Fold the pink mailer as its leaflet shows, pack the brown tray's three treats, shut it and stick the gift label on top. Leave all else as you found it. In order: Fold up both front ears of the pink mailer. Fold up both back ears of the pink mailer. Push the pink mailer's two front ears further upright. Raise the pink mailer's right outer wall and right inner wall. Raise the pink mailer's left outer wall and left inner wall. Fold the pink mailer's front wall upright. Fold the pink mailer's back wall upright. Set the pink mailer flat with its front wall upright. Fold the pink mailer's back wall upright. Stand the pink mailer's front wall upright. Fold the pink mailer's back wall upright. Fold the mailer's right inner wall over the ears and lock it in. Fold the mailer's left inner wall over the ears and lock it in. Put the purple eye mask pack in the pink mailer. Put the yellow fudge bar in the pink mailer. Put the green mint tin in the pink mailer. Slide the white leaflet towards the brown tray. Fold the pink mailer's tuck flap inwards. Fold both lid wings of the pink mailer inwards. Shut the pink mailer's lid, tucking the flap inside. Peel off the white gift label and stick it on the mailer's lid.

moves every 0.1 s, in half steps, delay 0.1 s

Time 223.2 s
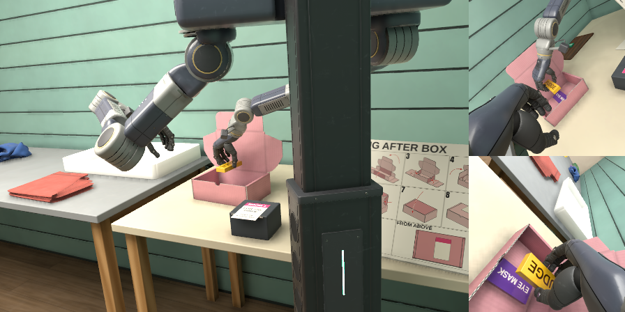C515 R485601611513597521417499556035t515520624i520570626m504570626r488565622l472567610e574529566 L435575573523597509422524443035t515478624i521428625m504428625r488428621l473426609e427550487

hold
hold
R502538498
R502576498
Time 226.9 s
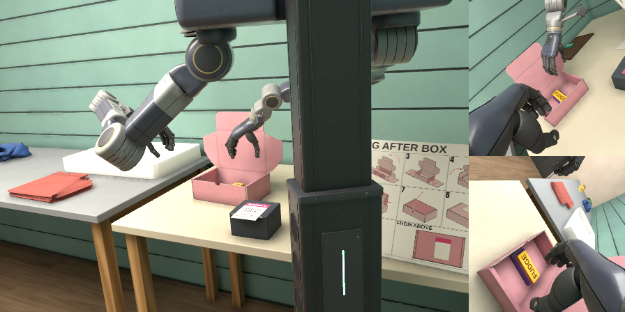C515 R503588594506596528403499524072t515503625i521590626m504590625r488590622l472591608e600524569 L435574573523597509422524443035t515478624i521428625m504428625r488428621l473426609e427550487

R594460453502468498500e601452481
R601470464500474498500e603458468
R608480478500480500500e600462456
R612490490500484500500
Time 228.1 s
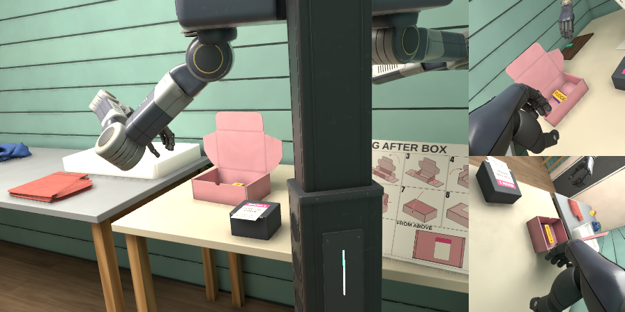C515 R570582592499595530400499497072t515503625i521590626m504590625r488590622l472591608e654514535 L435574573523597509422524443035t515478624i521428625m504428625r488428621l473426609e427550487

R598508543502512498500e515514464
R597506547502514498500e510514473
R595506551502516498500e504512484
R593506554502516500500e501514490
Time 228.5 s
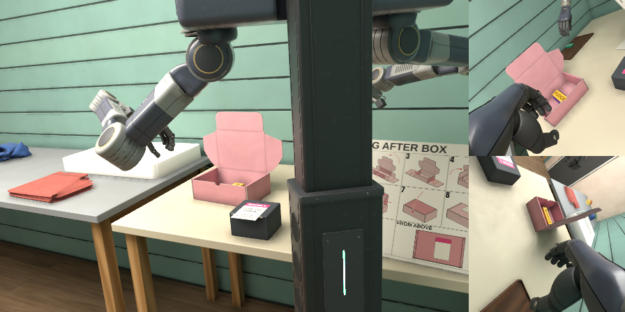C515 R594584604502595531400500508072t515503625i521590626m504590625r488590622l472591608e658518525 L435574573523597509422524443035t515478624i521428625m504428625r488428621l473426609e427550487

R593506554502516500500e498514498
R593506554502518500500e496510502
R593506554504518498500e493510511
R593506554502516498500e490508517
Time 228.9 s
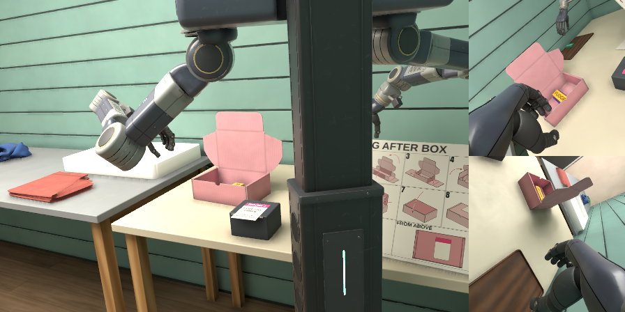C515 R613585615505595532402499519072t515503625i521590626m504590625r488590622l472591608e658521524 L435574573523597509422524443035t515478624i521428625m504428625r488428621l473426609e427550487

R591506554502516500500e486508525
R591506554502518500500e483508532
R593506554502518498500e477508538
R587506550504516498500e474504545
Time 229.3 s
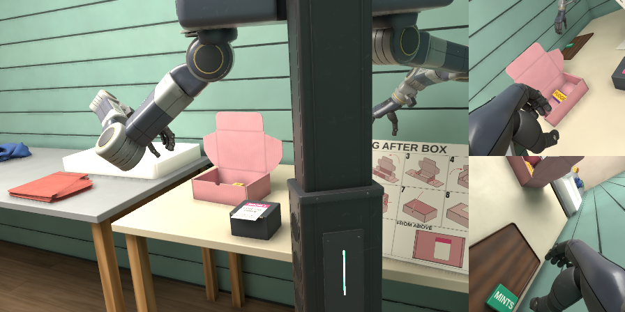C515 R633587627510594532405499532072t515503625i521590626m504590625r488590622l472591608e655523529 L436574573523597509422524443035t515478624i521428625m504428625r488428621l473426609e427551487

R553502529
R519500506
R502498498
hold
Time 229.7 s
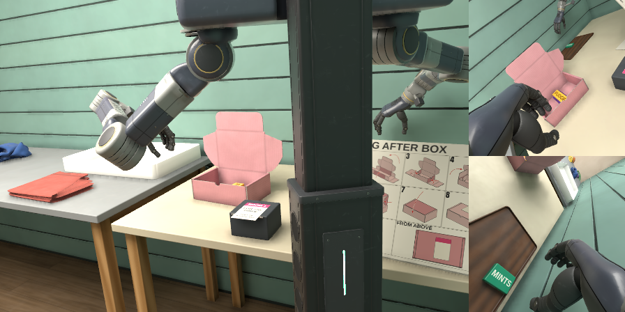C515 R643588633512594532407499536072t515503625i521590626m504590625r488590622l472591608e652523535 L436574573523597509422524443035t515478624i521428625m504428625r488428621l473426609e427550487

hold
R500508498e498510502 L500508498e498508502
R500524498e498526502 L500524498e498524502
R500538498e498540502 L500538498e500538502
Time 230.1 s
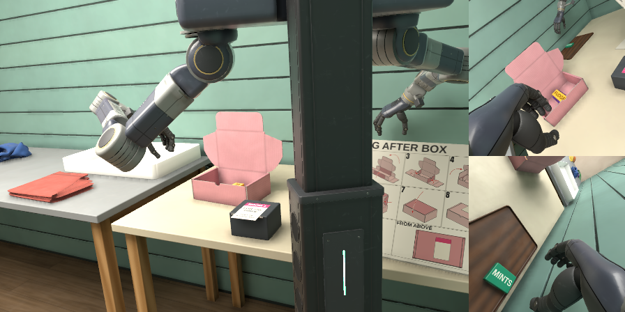C515 R643589632512594532407500537072t515503625i521590626m504590625r488590622l472591608e652524535 L435576573523597509422524443035t515478624i521428625m504428625r488428621l473426609e427551487

R500548498e496546504 L500548500e502544502
R500548498e496546504 L500550498e502544502
R500546498e496546504 L500546498e500542502
R500540498e498544502 L500542498e500542502
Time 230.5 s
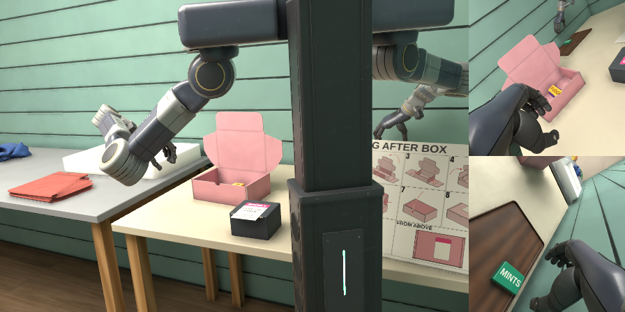C515 R643601633512594532407500537072t515503625i521590626m504590625r488590622l472591608e651536536 L435588573523597509422524443035t515478624i521428625m504428625r488428621l473426609e427562487

R500538496e498542502 L502538498e498540502
R500530498e502536502 L502530498e496536502
R500516498e502522502 L500516498e496524502
hold
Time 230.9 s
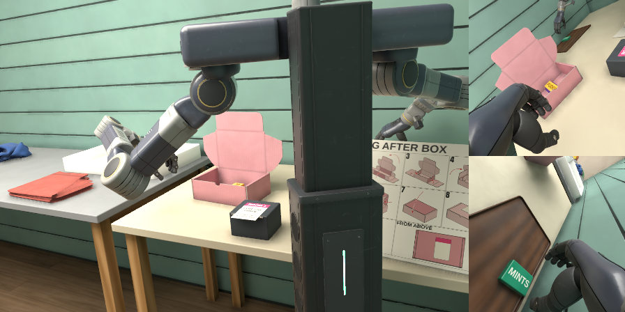C515 R643608633512594532407500537072t515503625i521590626m504590625r488590622l472591608e652543535 L436594573523597509422524442035t515478624i521428625m504428625r488428621l473426609e427570487

hold
hold
hold
R498536498 L500500498
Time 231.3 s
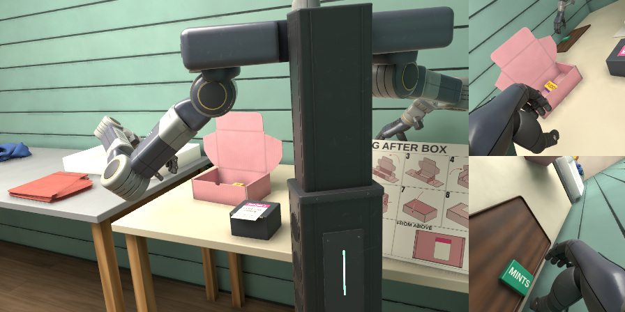C515 R643608632512594532407500537072t515503625i521590626m504590625r488590622l472591608e652543535 L436594573523597509422524443035t515478624i521428625m504428625r488428621l473426609e427570487

R498572498498500500500
R498574498
R498556498
R498548496
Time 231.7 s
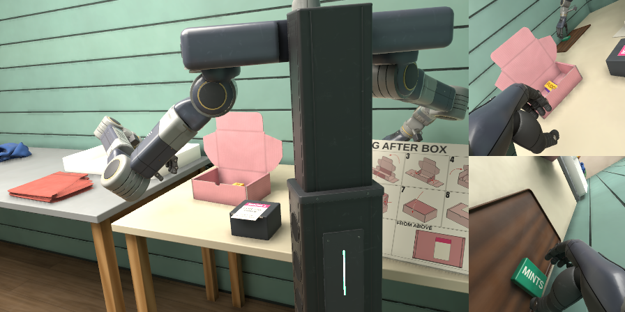C515 R642622633512594531407500537072t515503625i521590626m504590625r488590622l472591608e647551538 L436594573523597509422524443035t515478624i521428625m504428625r488428621l473426609e427570487

R500542496
R500526498
R500508498
hold
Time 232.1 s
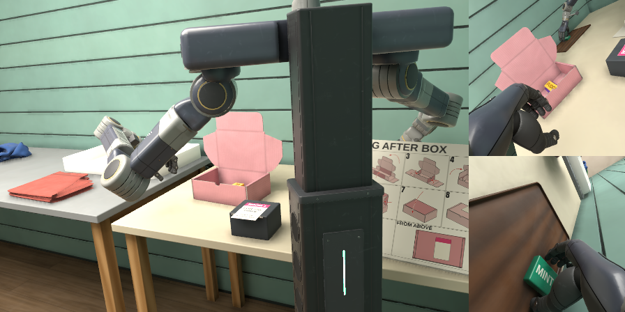C515 R642628632512594531407500537072t515503625i521590626m504590625r488590622l472591608e644554540 L435594573523597509422524443035t515478624i521428625m504428625r488428621l473426609e427570487

Rt500503500i500497500m500496500r500497500l500495501
Rt500511500i501489500m500488500r500489500l500488501
Rm500488500r500489500l500489500
Rt500510500i501489500m500489500r500488500
